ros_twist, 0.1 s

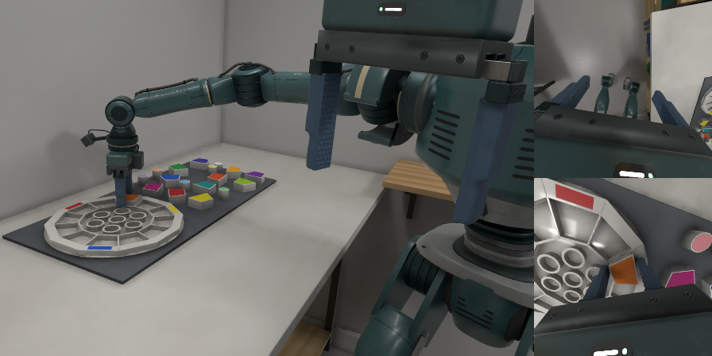R 329 -711 819, 1 0 -100, -62 -79 0, 51. L 478 51 1127, 0 0 -100, 0 -100 0, 110. Base. Camera 734 199 1215, -66 -68 -32, -73 67 7

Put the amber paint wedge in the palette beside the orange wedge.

right_twist: {linear: {x: -0.001, y: 0.000, z: 0.040}, angular: {x: 0.00, y: 0.00, z: 0.00}}
right_gripper: {position: 0.057}
left_twist: {linear: {x: 0.000, y: 0.000, z: 0.000}, angular: {x: 0.00, y: 0.00, z: 0.00}}
left_gripper: {position: 0.110}
cmd_vel: {linear: {x: 0.000, y: 0.000}, angular: {z: 0.00}}
